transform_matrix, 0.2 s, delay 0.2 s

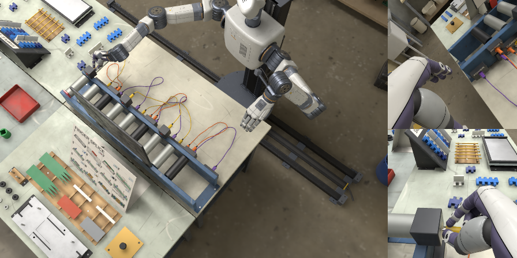R 783 -429 183, 60 -6 -80, -9 -100 0, 0, tips 15 38 123, 16 57 125, 7 43 70, -10 41 62, -22 40 56. L 451 399 417, 0 0 -100, -100 0 0, 96, tips 15 12 123, 21 -106 124, 4 -106 125, -13 -107 122, -28 -104 102. Base. Camera 1034 758 1880, -22 -31 -93, -76 65 -3
right matrix: 0.797 -0.089 0.598 0.783 -0.069 -0.996 -0.057 -0.429 0.600 0.004 -0.800 0.183; gripper: 0.000; thumb: 0.015 0.038 0.123; index: 0.016 0.057 0.125; middle: 0.007 0.043 0.070; ring: -0.010 0.041 0.062; little: -0.022 0.040 0.056
left matrix: 0.001 -1.000 -0.002 0.451 -1.000 -0.001 0.000 0.399 0.000 0.002 -1.000 0.417; gripper: 0.096; thumb: 0.015 0.012 0.123; index: 0.021 -0.106 0.124; middle: 0.004 -0.106 0.125; ring: -0.013 -0.107 0.122; little: -0.028 -0.104 0.102
base: 0.000 0.000 0.000

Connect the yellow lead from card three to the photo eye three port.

right matrix: 0.797 -0.014 0.604 0.761 -0.011 -1.000 -0.008 -0.434 0.604 0.000 -0.797 0.180; gripper: 0.008; thumb: 0.014 0.030 0.124; index: 0.015 0.063 0.125; middle: 0.007 0.043 0.073; ring: -0.010 0.041 0.066; little: -0.021 0.039 0.059
left matrix: 0.001 -1.000 -0.001 0.450 -1.000 -0.001 0.000 0.399 0.000 0.001 -1.000 0.417
